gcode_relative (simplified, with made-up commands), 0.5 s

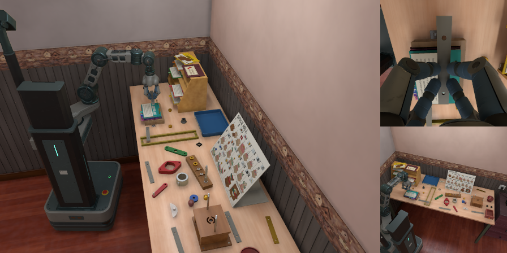R 169 -522 120, 0 -1 -100, -57 -82 0, 20, tips 0 -19 158, 20 0 158, 0 20 158, -20 0 158. Base. Camera -1537 -754 1184, 79 -1 -61, 0 -100 1

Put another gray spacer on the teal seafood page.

G91 G1 X-51.6 Y4.1 Z-1.9 A0.4 B0.2 C2.1 S4.9
